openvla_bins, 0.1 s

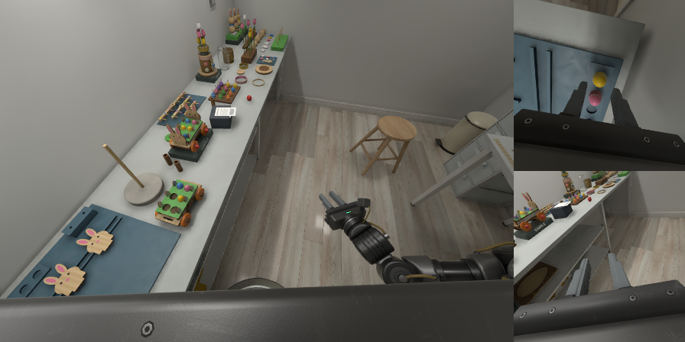R 249 90 677, -28 -52 81, 96 -24 18, 30. L -814 485 469, 0 59 81, -95 -24 18, 40. Base. Camera 748, 0 -59 -81

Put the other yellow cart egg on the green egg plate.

128 128 128 128 128 128 69 121 127 128 126 124 131 92 128 128 128
